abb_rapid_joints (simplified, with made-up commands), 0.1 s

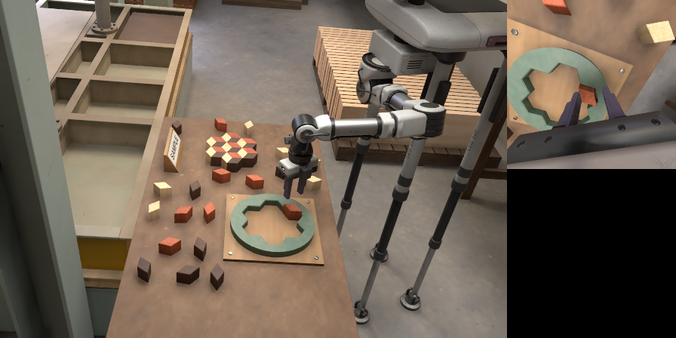R joints -90 104 92 103 77 85 62, 637 309 88, 0 1 -100, -96 -28 0, 40. Torso joints 616. Base. Camera 1164 1357 1020, -28 -75 -59, -95 29 9
MoveAbsJ [-89.6,103.7,91.6,102.6,77.4,85.5,61.6], v10, fine, tool0;
g_MoveTo 39.6;
Set_torso [616.3];
Set_base [0.0,0.0,0.0];

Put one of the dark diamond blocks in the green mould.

MoveAbsJ [-90.0,105.6,90.4,111.0,76.0,84.2,47.8], v400, fine, tool0;
g_MoveTo 48.4;
Set_base [0.1,0.0,0.0];
